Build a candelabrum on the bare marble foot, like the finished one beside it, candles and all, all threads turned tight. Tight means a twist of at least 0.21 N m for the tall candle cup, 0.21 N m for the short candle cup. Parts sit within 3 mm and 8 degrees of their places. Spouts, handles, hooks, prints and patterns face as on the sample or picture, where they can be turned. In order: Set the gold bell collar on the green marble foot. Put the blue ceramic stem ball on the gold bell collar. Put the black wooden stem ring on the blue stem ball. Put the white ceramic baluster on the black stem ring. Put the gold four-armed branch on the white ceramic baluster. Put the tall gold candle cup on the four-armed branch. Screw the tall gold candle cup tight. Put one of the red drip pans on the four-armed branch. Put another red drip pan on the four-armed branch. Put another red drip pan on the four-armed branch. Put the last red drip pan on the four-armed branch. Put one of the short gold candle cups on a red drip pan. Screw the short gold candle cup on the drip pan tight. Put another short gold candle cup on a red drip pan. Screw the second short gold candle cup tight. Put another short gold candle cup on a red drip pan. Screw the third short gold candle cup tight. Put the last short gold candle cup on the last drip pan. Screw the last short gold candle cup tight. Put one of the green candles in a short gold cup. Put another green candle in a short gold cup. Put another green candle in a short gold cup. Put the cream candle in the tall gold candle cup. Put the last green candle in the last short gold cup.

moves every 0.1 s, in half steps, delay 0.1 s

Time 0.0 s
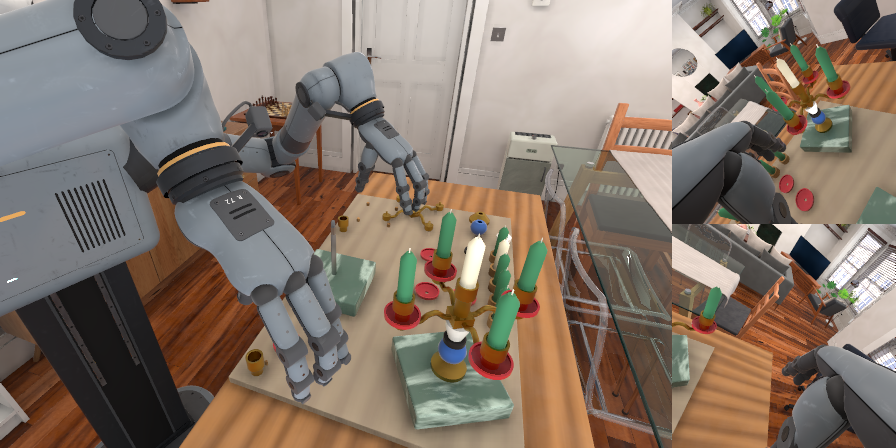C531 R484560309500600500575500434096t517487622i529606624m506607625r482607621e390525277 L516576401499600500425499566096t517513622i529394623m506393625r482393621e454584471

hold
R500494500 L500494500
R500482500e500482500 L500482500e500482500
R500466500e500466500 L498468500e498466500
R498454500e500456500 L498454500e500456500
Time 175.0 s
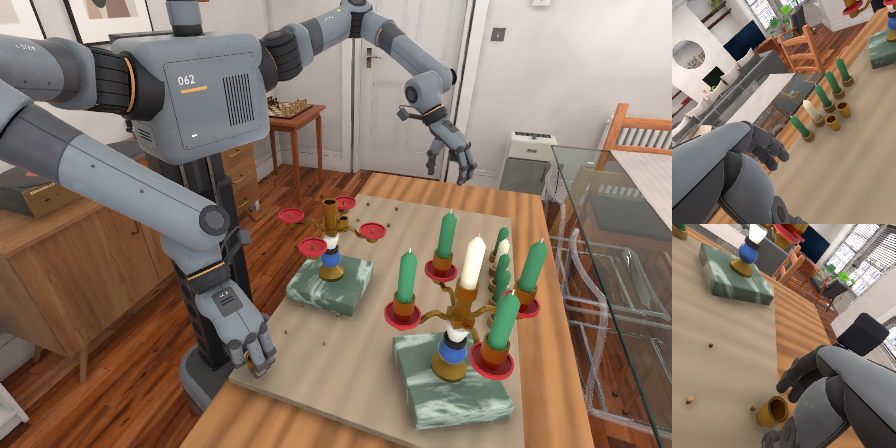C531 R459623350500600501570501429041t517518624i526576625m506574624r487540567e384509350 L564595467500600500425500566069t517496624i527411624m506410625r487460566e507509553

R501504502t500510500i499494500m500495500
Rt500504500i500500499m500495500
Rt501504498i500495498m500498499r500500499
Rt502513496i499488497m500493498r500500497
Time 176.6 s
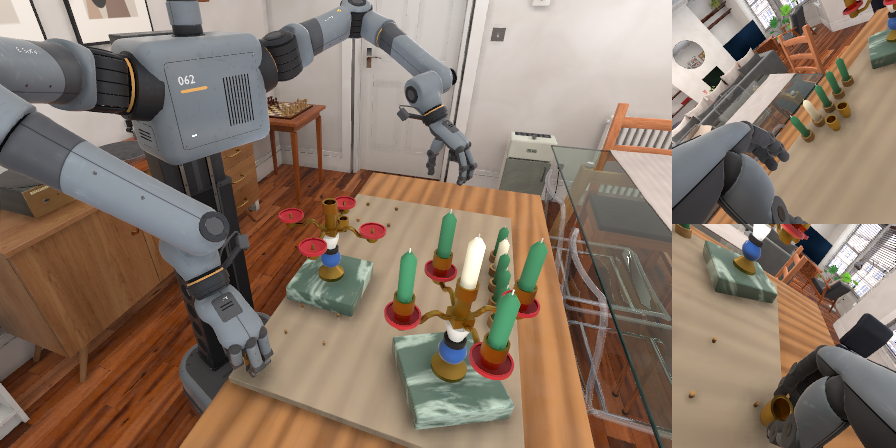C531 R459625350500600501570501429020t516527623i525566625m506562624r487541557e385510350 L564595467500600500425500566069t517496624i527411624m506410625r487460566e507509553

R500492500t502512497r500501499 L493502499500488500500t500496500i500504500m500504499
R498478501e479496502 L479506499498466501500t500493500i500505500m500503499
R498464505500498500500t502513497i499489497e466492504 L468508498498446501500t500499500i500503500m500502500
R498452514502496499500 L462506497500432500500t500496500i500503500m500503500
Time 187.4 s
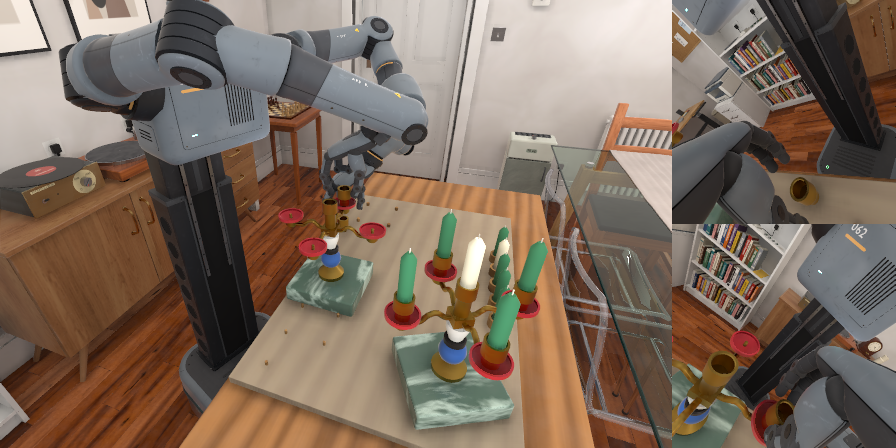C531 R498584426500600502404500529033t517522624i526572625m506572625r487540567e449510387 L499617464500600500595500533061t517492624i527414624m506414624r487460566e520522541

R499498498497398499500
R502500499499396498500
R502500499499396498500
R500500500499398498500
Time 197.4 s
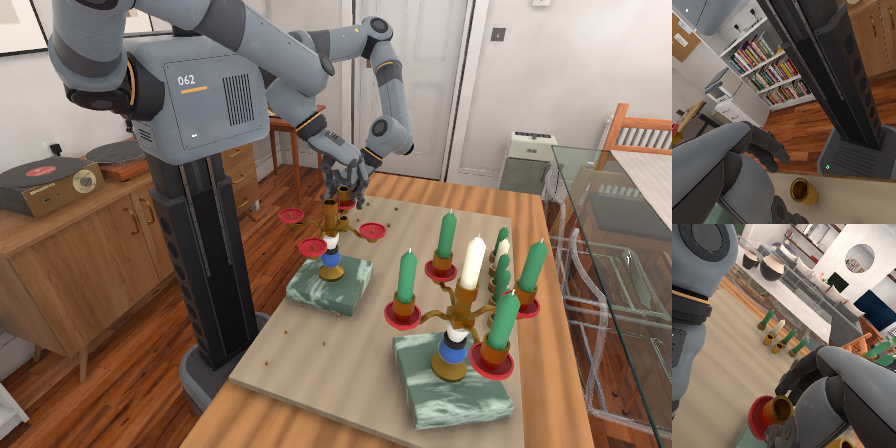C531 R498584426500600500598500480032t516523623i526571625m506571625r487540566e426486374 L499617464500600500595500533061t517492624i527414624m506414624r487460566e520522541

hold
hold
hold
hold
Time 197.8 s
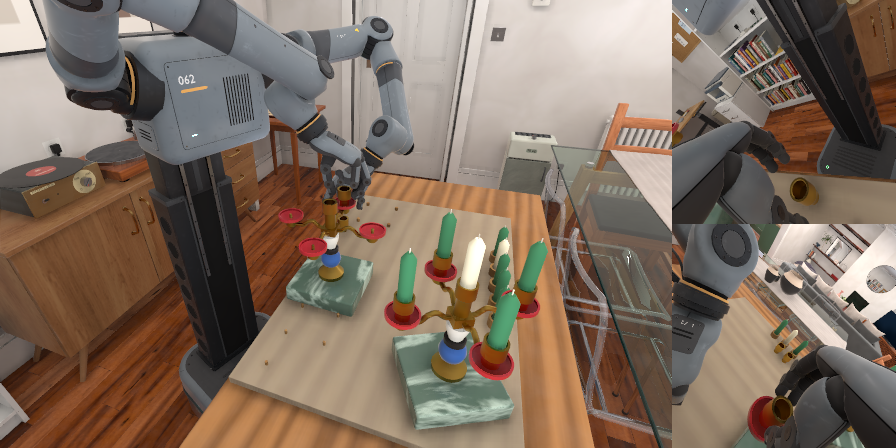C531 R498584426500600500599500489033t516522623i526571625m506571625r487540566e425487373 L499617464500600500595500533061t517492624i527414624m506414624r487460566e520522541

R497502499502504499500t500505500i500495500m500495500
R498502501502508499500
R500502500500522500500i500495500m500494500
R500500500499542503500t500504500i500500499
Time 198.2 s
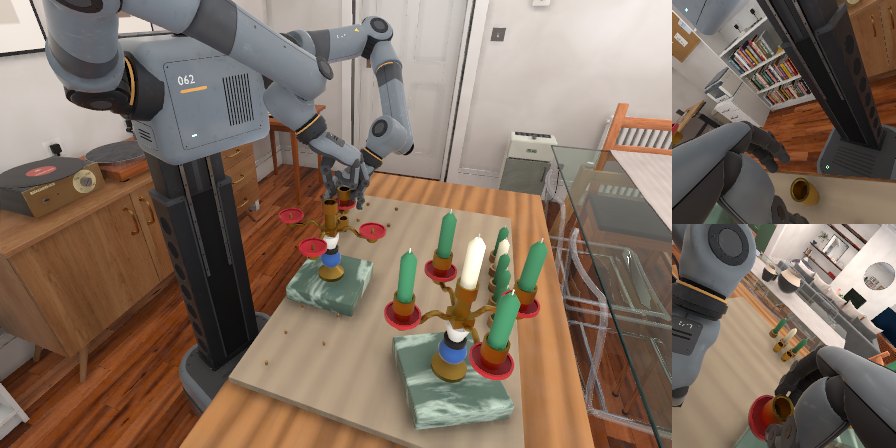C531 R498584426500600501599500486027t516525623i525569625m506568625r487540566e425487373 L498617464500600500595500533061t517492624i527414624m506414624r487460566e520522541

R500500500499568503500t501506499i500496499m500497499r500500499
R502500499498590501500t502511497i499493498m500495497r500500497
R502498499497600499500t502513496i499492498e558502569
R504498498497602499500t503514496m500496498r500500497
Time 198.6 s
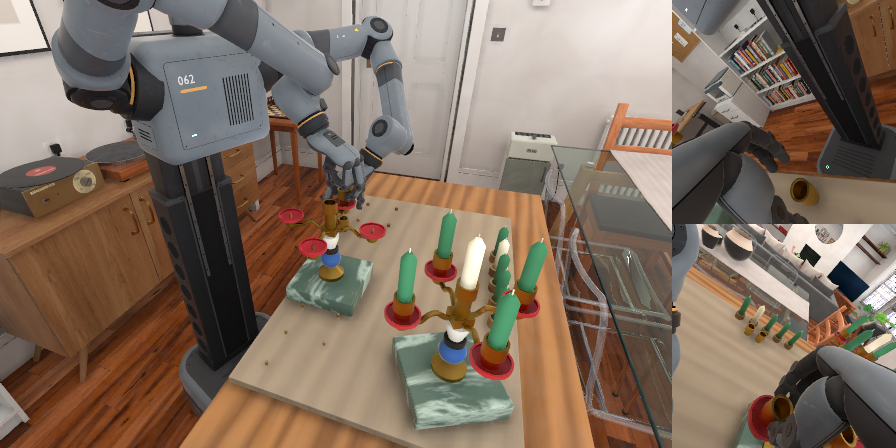C531 R498585426499600501581501442022t516527623i525567624m506563624r487540565e433486381 L498617464500600500595500533061t517492624i527414624m506414624r487460566e520522541

R504498498498602501500t503516496i499492498m500497499r500500497
R504498495498602501500t504519495i499492498m500496499
R504498495498602501500t504520494i499491498r500500497
R504498494498602501500t505521494r500500497
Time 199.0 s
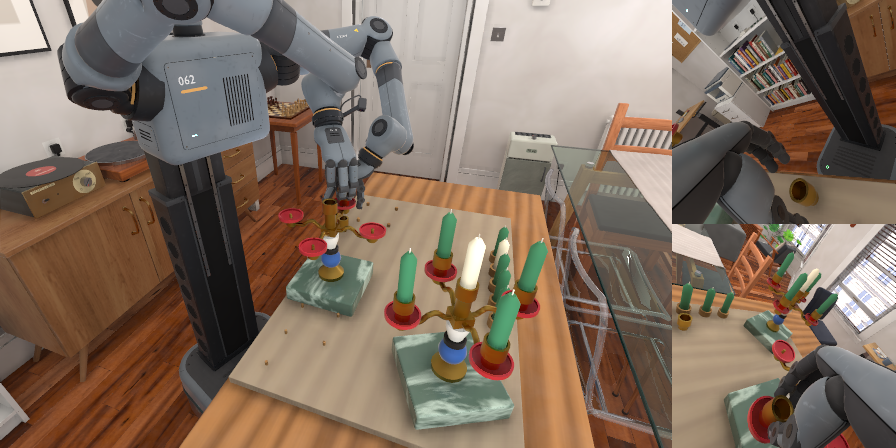C531 R498585426499600501518501402020t515527623i525565624m506561623r487540561e444491393 L498617464500600500595500533061t517492624i527414624m506414624r487460566e520522541

R505498493499602498500t505518495i499492498
R504500491499602498500t506517495i499493498m500498499r500501498e522538513
R503500492500602500500t506514496i500494498r500501498e518540504
R502498490498602501500t506513497i500495499m500499500
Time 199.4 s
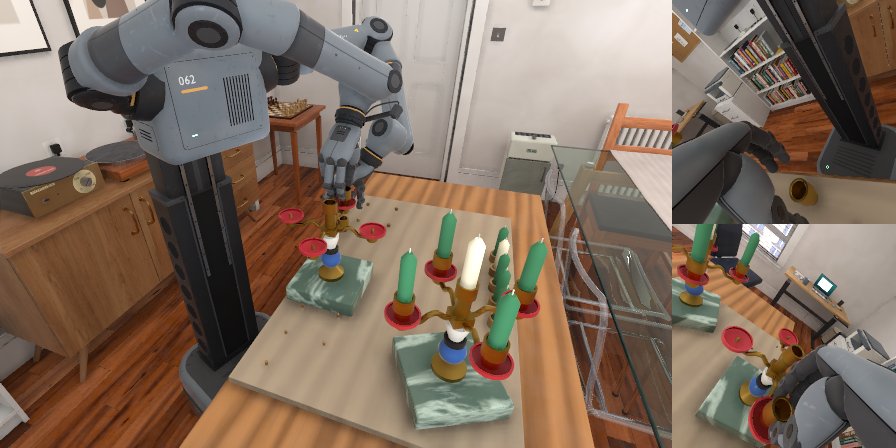C531 R498585427500600501445501417020t514527623i525565624m506561623r487541558e451500398 L499617465500600500595500533061t517492624i527414624m506414624r487460566e520522541

R503498489498602501500t505512497i500496499r500501499
R501500488500602500500
R499500489500604500500t505512497m500499499r500501499
R499500489500604500500t505511498
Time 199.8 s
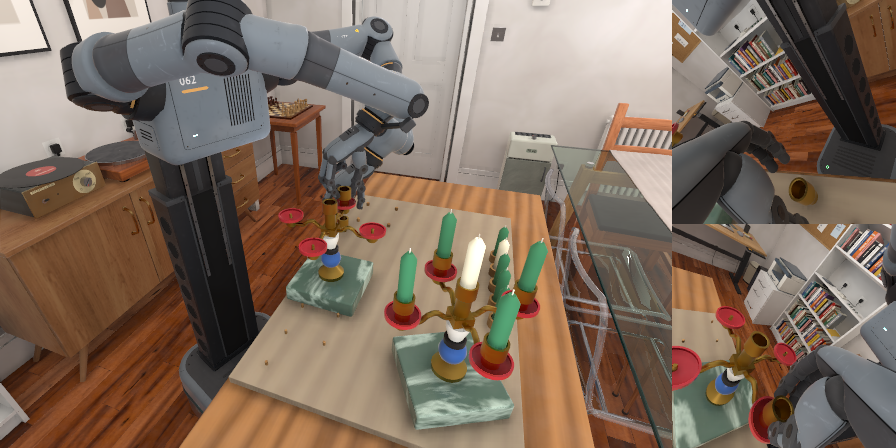C531 R498585427500600500403500477021t515527623i525566624m506562624r487542557e452509394 L499617465500600500595500533061t517492624i527414624m506414624r487460566e520522541

R498500487500602500500
R496500488500604500500t506512497m500498499e461500432
R495500489500604500500
R493500490500602500500
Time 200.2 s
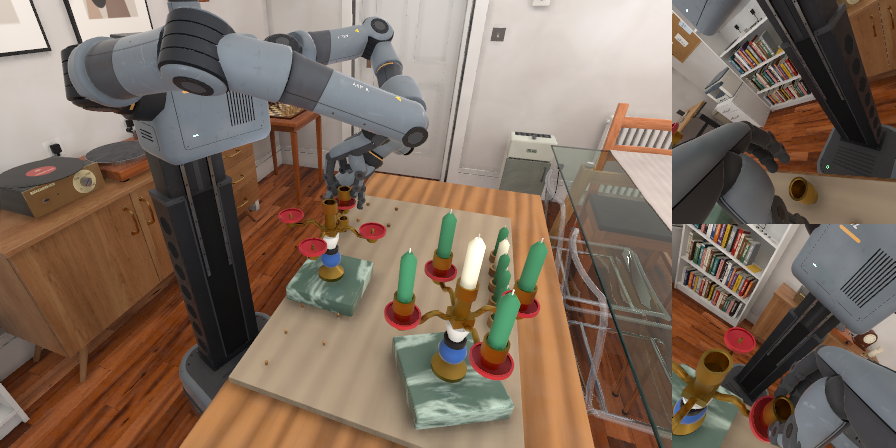C531 R499585427500600500415500552021t515527623i525566624m506563623r486542556e447512382 L499617465500600500595500533061t517492624i527414624m506414624r487460566e520522541

R494500492501602502500t506515496i499491498m500495499
R492500493501604502500t506516496
R490500494500604500500i499490498m500494499
R491500496500602500500m500494498e430460459
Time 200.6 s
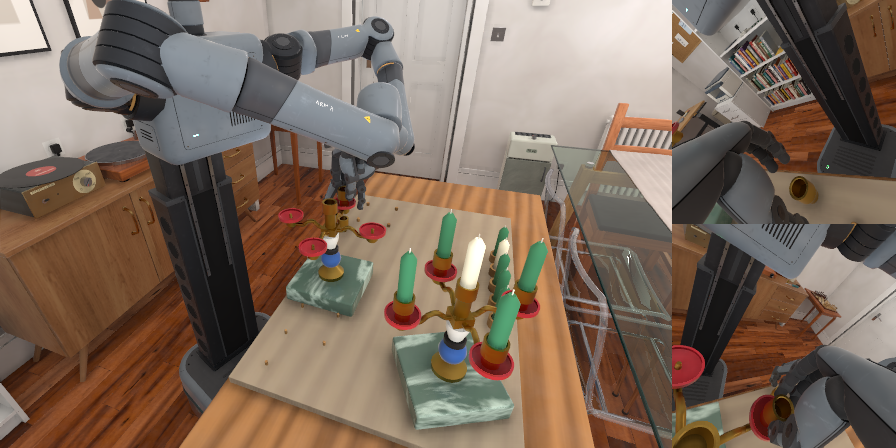C531 R499585426499600500475500597020t516528623i525567625m506563624r486542556e434510368 L499617464500600500595500533061t517492624i527414624m506414624r487460566e520522541

R492500497500602500500t505513497m500495498e436446476
R493500499500602500500t505511498i499492498
R493500499500602500500t504510498m500497499
R494500501500596500500t504509498i499493498m500498499
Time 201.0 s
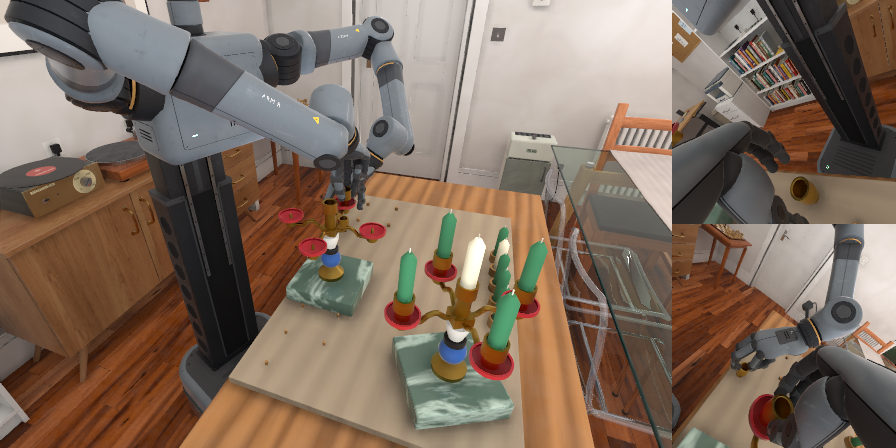C531 R499585426499600500550500587020t517528623i525567625m506562624r486542556e422499363 L499617464500600500595500533061t517492624i527414624m506414624r487460566e520522541

R494500501499560498500t503507498i499494498
R496500502499522498500t503506499m500499500
hold
Rt504510498i499493499m500498500
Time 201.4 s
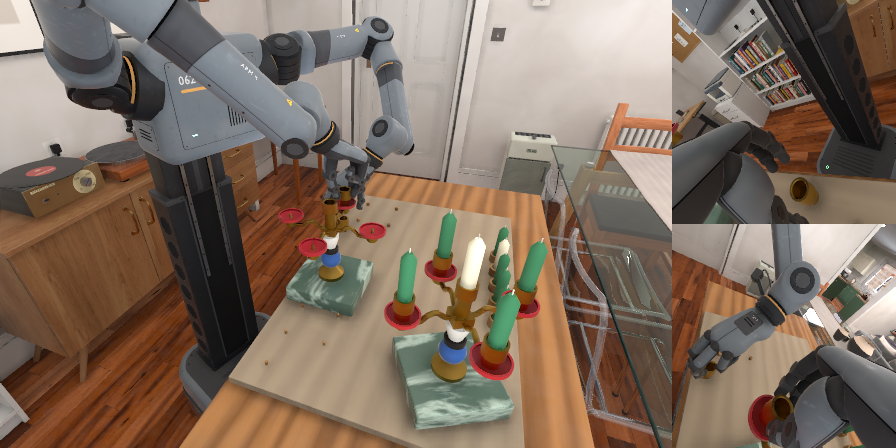C531 R499585426500600501583500556021t517527623i525567625m506562623r486542556e420484372 L499617464500600500595500533061t517492624i527414624m506414624r487460566e520522540

Rt503508498i499495499
R496498502500498500500t500502500i500498500m500499500
R498498501t499499500i500500499m500501500
R500498500500498500500t500498500i500501500
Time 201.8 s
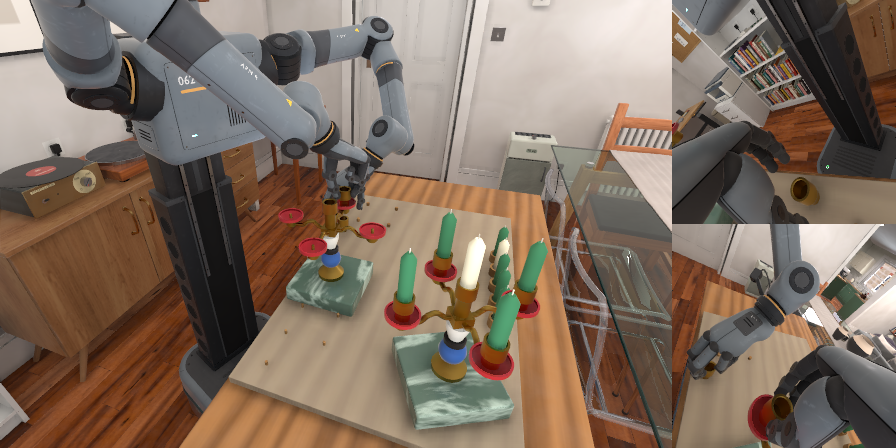C531 R499585426500600501583500556021t517527623i525568625m506563624r486542556e420484372 L499617464500600500595500533061t517492624i527414624m506414624r487460566e520522541

R497498499500494500500t500498500i500502500m500503500
R498500501500478500500t500497500i500502500m500503500
R498500501500458500500t500496500i500503500m500504500
R499500498500428500500t500497500m500504500
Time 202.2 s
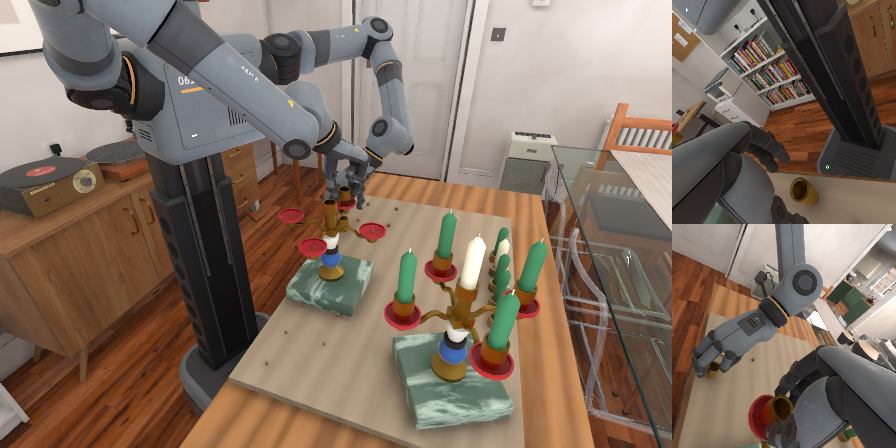C531 R498584426499600501578500562026t517525624i526570625m506565624r486542556e420487369 L499617464500600500595500533061t517492624i527414624m506414624r487460566e520522541

R499500498502404499500i500501500
R498500496502396499500r500500501
R500500500501394497500m500501500r500499502
R499500503501392497500e569536539
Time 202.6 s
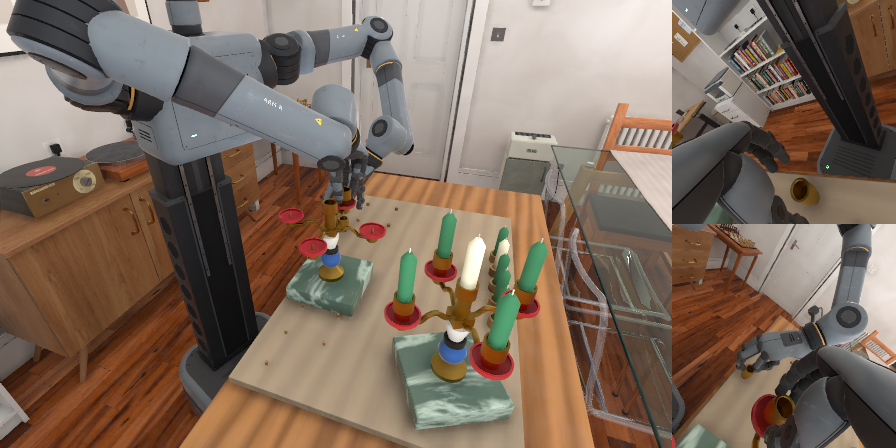C531 R498584425499600500525500597032t517522624i526572625m506570624r486543556e424505363 L498617464500600500595500533061t517492624i527414624m506414624r487460566e520522541

R498500501500392500500
R497498499500392500500
R497500499500392500500
R499500498498392501500r500500501
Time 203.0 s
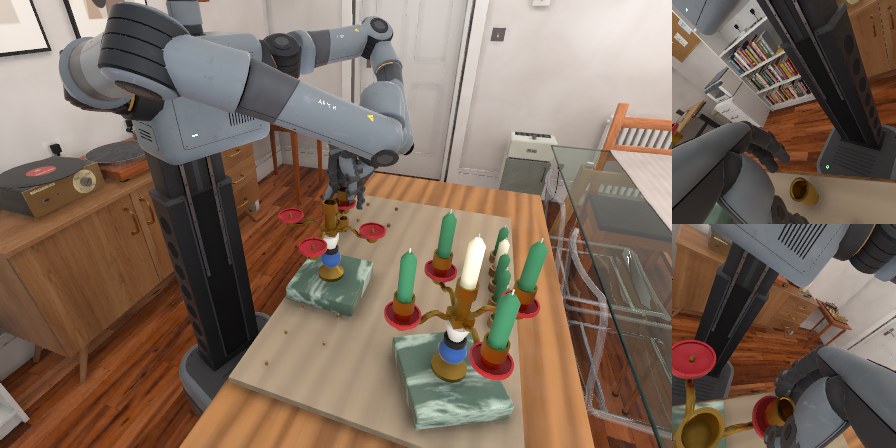C531 R498584425500600501446499584032t517522624i526572625m506570624r487542558e439512373 L499617464500600500595500533061t517492624i527414624m506414624r487460566e520522541

R500500500497394499500
R500500500499394498500r500500501
R500500500499392498500m500501500r500499504
R499498498497392499500r500499505e517466556
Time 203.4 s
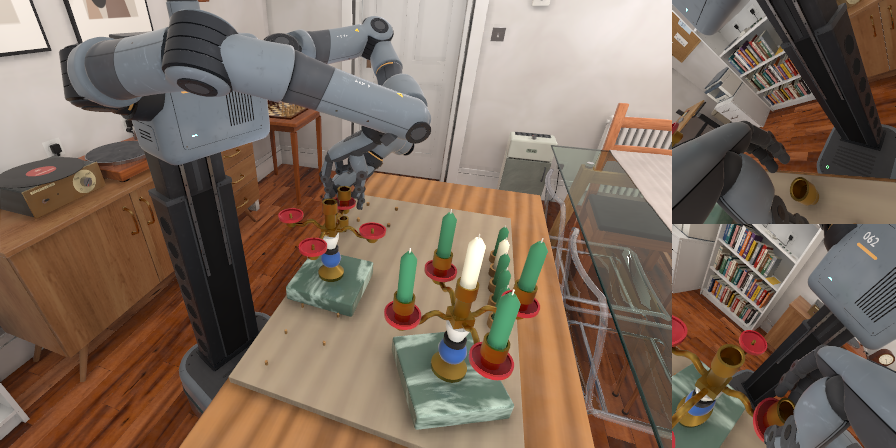C531 R498585425500600502402500519032t517522624i526572625m506570624r487542559e450513387 L499617464500600500595500533061t517492624i527414624m506414624r487460566e520522541

R499498498497392499500r500499505
R499500498499392498500r500500504
R500500500499392498500r500500503
R500500500499394498500
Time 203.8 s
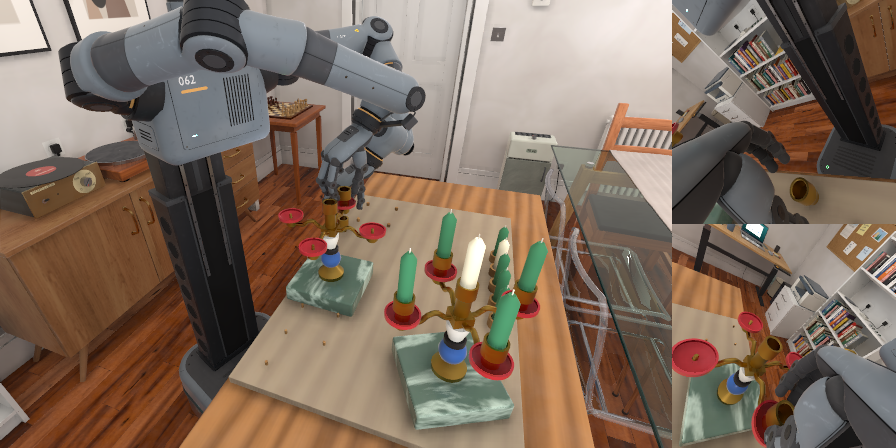C531 R498585425500600501419500441033t517522624i526572625m506571624r487540564e452506396 L499617464500600500595500533061t517492624i527414624m506414624r487460566e520522541

R500498500500394500500
R498498501500394500500e471446488
R498500501502394499500t500501500
R498500501502394499500
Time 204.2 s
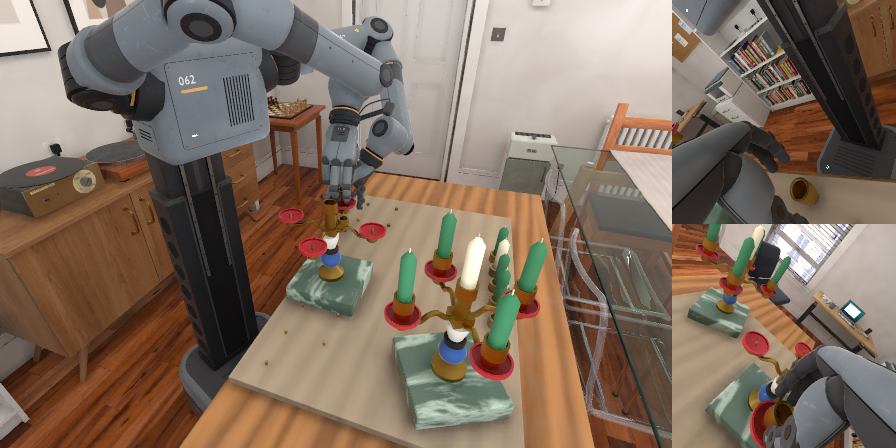C531 R499584425500600501487500401033t517521624i526572625m506571624r487540566e448495396 L499617464500600500595500533061t517492624i527414624m506414624r487460566e520522541

R497500499502394499500
R497498499502394499500
R498500501502394499500e440480441
R498500501502394499500
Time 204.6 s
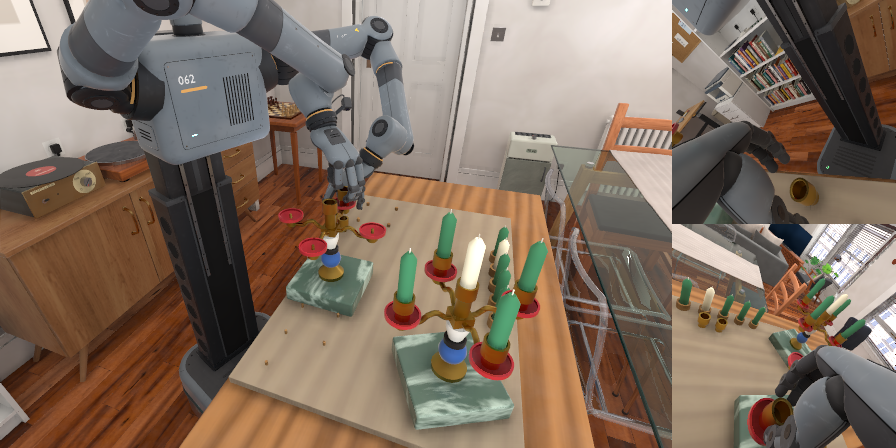C531 R498584426499600501564501423033t517522624i526572625m506571624r487540566e437488385 L499617464500600500595500533061t517492624i527414624m506414624r487460566e520522541

R498500501502400499500
R499500498501438497500
hold
hold
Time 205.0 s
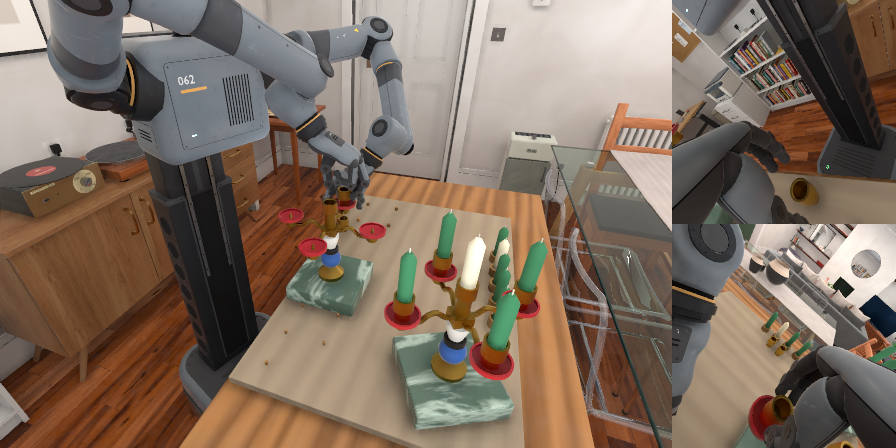C531 R498584426500600500598500480033t517522624i526572625m506571624r487540566e426488373 L498617464500600500595500533061t517492624i527414624m506414624r487460566e520522541

R502500504501502502500
hold
hold
R498500496500502500500t500503500i500496500m500498500
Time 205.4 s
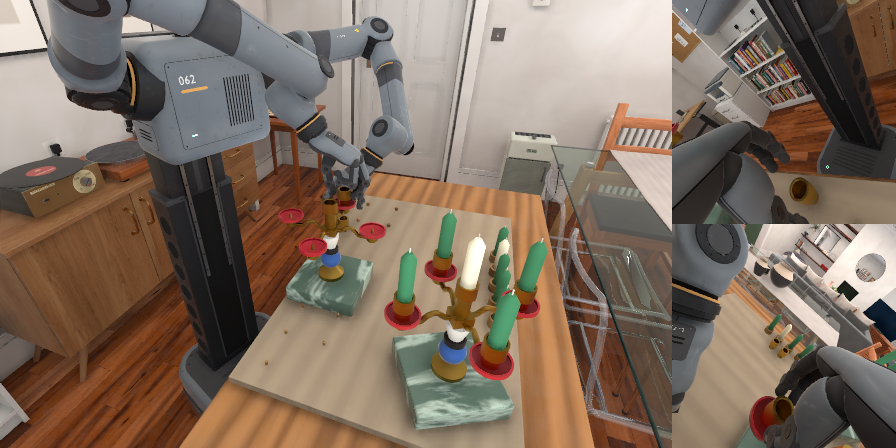C531 R498584426500600501598500480033t517522624i526572625m506571624r487540566e426488373 L499617464500600500595500533061t517492624i527414624m506414624r487460566e520522541

R499502498500508500500t500509500i499491500m500492500
R500502500500522500500t500503499i500498499m500499500
R501500502498540501500t501510498i500495499m500497499r500500499
R502500499498568501500t502519494i499491497m500494497r500500497
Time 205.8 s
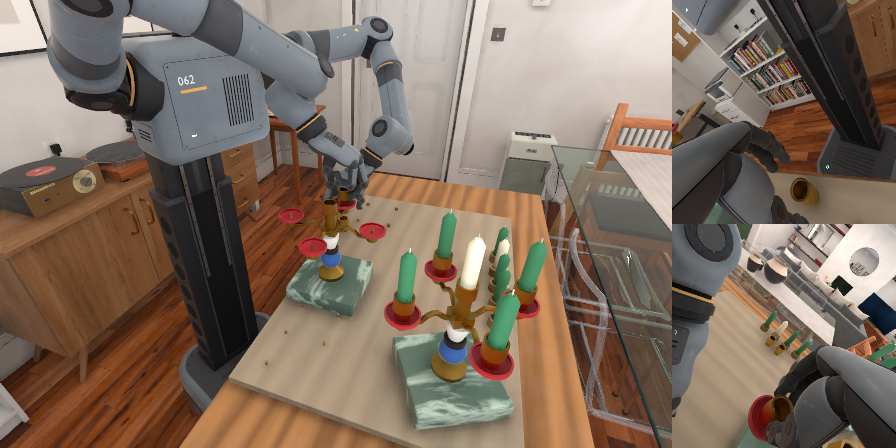C531 R498585426500600501596500473024t517526624i525568625m506566624r487540566e427488374 L498617464500600500595500533061t517492624i527414624m506414624r487460566e520522541

R502500499498588501500t503524492i499488497m500491496e556500561
R504500498497598499500t504525491i499488496m500491496r500500497
R504498495497600499500m500495498r500500497
R506498495498600501500t505527491i499485496m500492498
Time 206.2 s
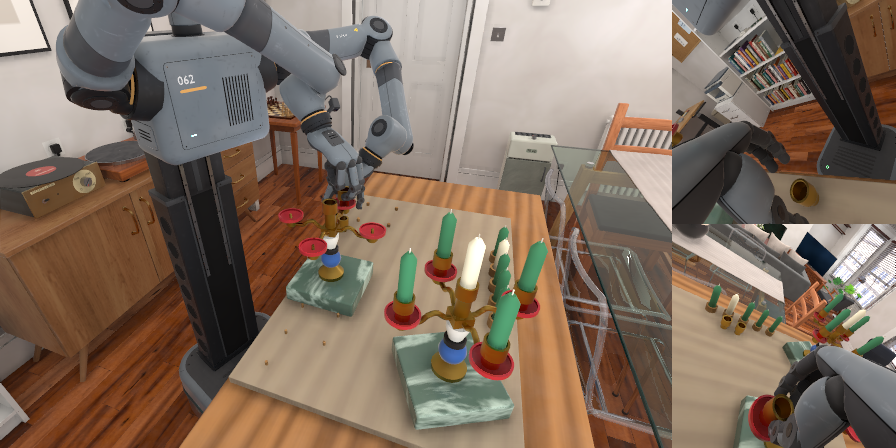C531 R498585426500600501564501423019t515529623i525567624m506563622r487540563e438488385 L498617464500600500595500533061t517492624i527414624m506414624r487460566e520522541

R505498493498600501500t506527491r500500497
R504498491497600499500r500500497e537534537
R504500491499600498500e531536529
R504500491500600500500t508528490i499488496m500494497r500501498
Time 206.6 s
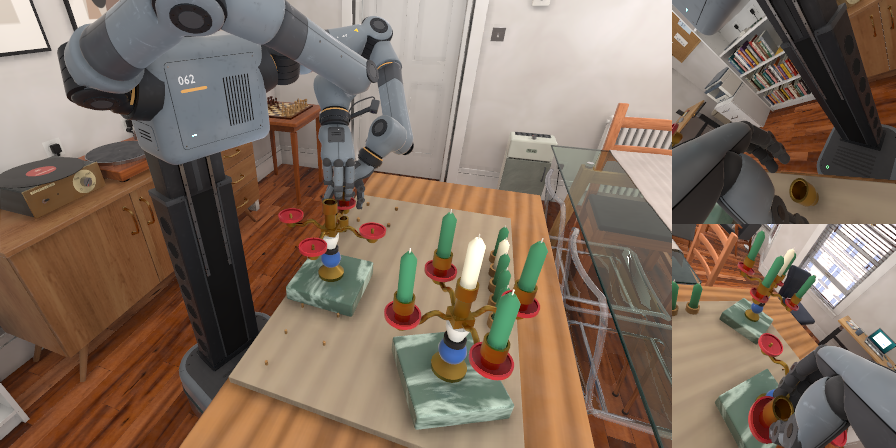C531 R498585426500600500494500400019t514528623i525565624m506562623r487541560e447495395 L498617464500600500595500533061t517492624i527414624m506414624r487460566e520522541

R503498489500600500500
R503500489498600501500
R503500487498600501500t509528490i499487496m500493497r500501499
R501498488500600500500
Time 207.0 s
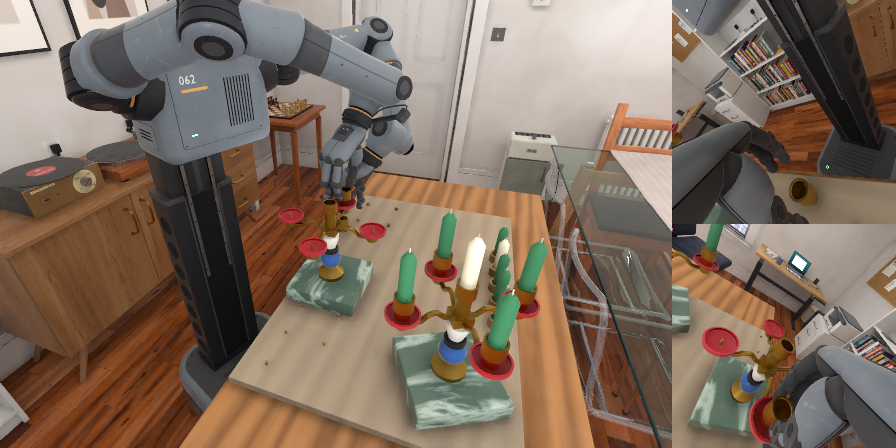C531 R498585427500600501428500431019t514528623i525565624m506562623r487541558e452505397 L499617465500600500595500533061t517492624i527414624m506414624r487460566e520522541

R498500487499600498500
R498500487498600501500e489524461 L498500496500500500500
R496500488498602501500
R495500489500602500500
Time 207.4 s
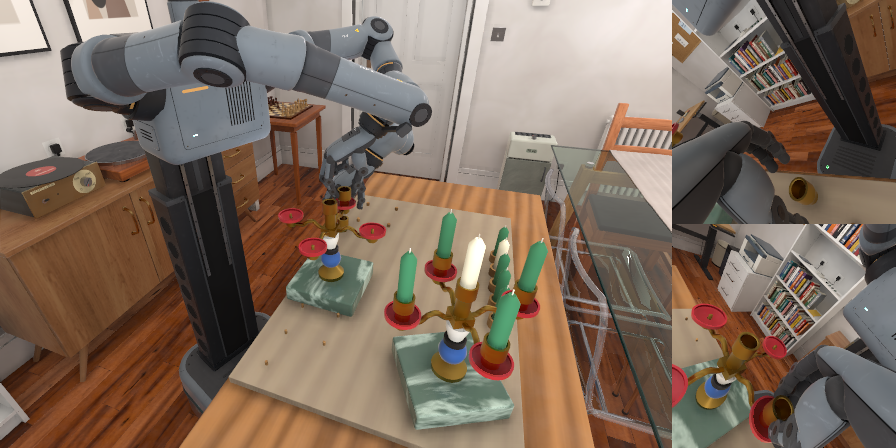C531 R498585427500600500400500498019t515528623i525566625m506562623r487542557e452512391 L499617465500600500595500533061t517492624i527414624m506414624r487460566e520522541

R492500488500598500500
R492500488501584502500
R491500491501572502500t510528490r500501499
R491500491500566500500 L496498497
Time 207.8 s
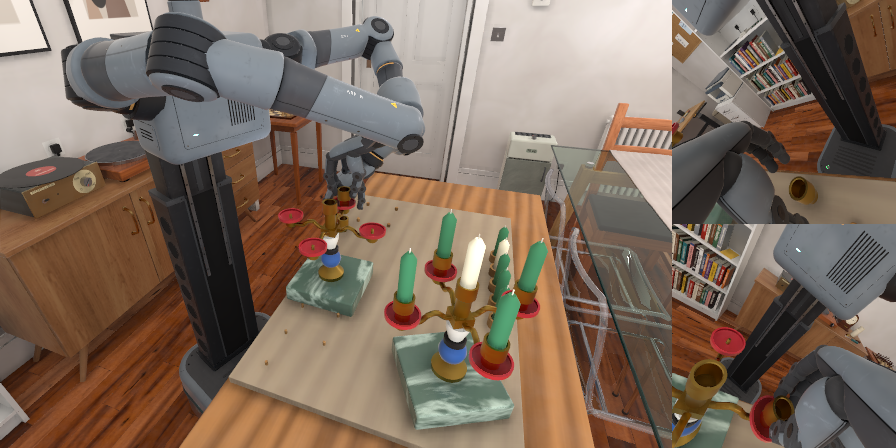C531 R499585426500600500423500563019t513528623i525566625m506563623r487542557e445514379 L499617464500600500595500533061t517492624i527414624m506414624r487460566e520522541

R490500494500566500500e458484457
R490500494500566500500e454482458
R490500494500562500500t513528490m500491496
R491500496501548502500
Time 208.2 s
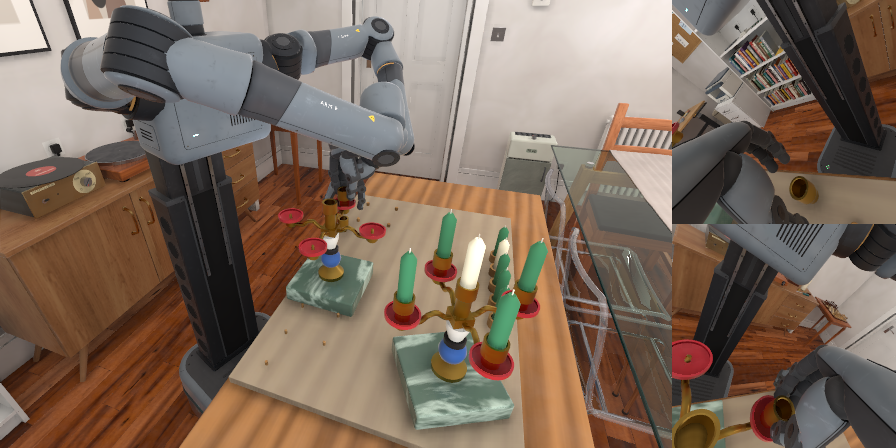C531 R499585426500600500462500592019t512529623i525566625m506563623r486543556e436512370 L499617464500600500595500533061t517492624i527414624m506414624r487460566e520522541

R491500496501532502500
R491500496500524500500t516527490
R497498499500494500500
R496498500500486500500
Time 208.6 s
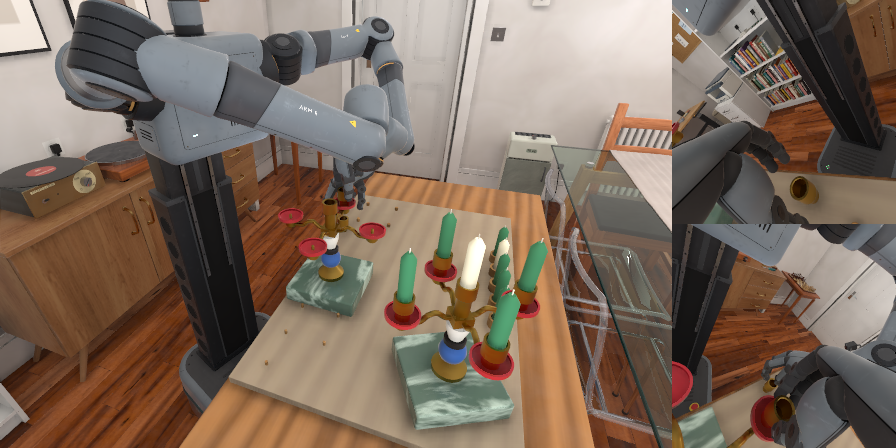C531 R499585426500600500487500599019t512529623i525566625m506564623r486543556e431510366 L499617464500600500595500533061t517492624i527414624m506414624r487460566e520522541

hold
hold
hold
Rt510519494i499491497m500494497 L490516498t500497500i500504500m500504500
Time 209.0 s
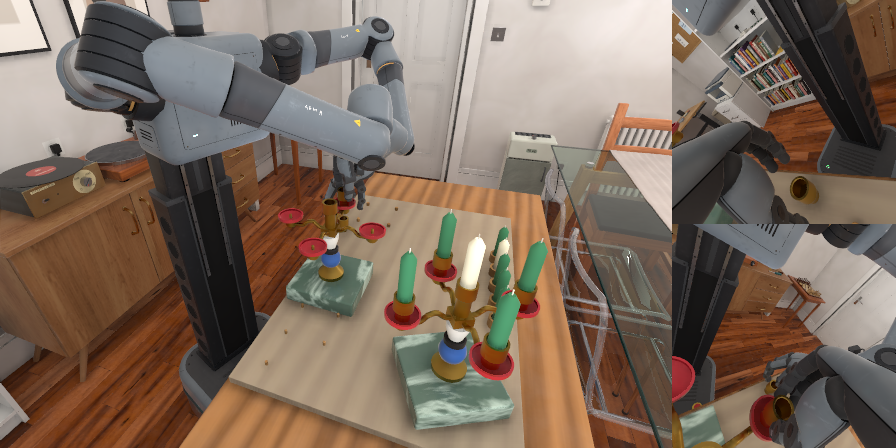C531 R499585426499600500480500598019t514529623i525566625m506563623r486543556e433511367 L499617464500600500595500533061t517492624i527414624m506414624r487460566e520522541

R495496498t503504499i500498499m500498499 L487536496t500491500i499510500m500509500
Rt500499500i500501500m500501500 L487540496t500489500i499512500m500512500
Rt500499500i500501500m500501500 L492536497t500489500i499512500m500512500
Rt501499500i500502500m500502500 L495524498t500490500i499512500m500512500
